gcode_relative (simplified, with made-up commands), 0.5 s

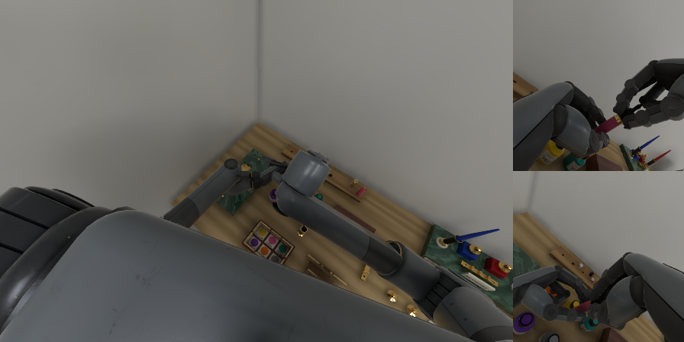R 436 -14 195, 0 -1 -100, 97 -23 0, 7, tips 17 34 123, 24 55 124, 6 60 125, -13 42 57. L 440 -12 143, -18 -98 -1, -98 18 -1, 9, tips 17 -34 123, 25 -59 124, 6 -59 124, -14 -43 56. Base. Head 20 60. Camera 113 23 729, 47 17 -87, 34 -94 0

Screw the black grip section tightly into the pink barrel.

T1 G91 G1 X-1.9 Y-1.7 Z-0.8 A0.2 B0.5 C52.3 S18.2
T1 M100 (thumb) -0.1 -1.1 0.0
T1 M100 (index) 0.9 7.0 0.9
T1 M100 (middle) 0.0 2.1 0.0
T1 M100 (ring) 0.2 -2.2 7.8
T2 G91 G1 X0.0 Y0.0 Z0.0 A0.0 B0.0 C0.0 S0.0
